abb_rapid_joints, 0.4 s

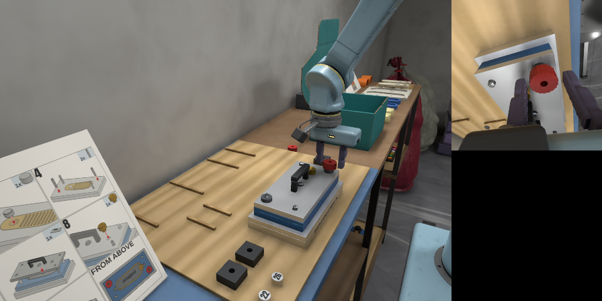R joints 25 17 8 132 -14 36 72, 399 -109 105, 0 0 -100, -100 8 0, 41. Torso joints 517. Camera 194 570 432, 54 -74 -40, -82 -57 -5
MoveAbsJ [25.0,17.4,8.3,131.7,-13.7,36.2,72.1], vmax, fine, tool0;
g_MoveTo 41.4;
Set_torso [516.9];

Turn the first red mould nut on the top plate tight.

MoveAbsJ [34.1,17.2,21.4,133.6,-21.2,35.9,28.3], vmax, fine, tool0;
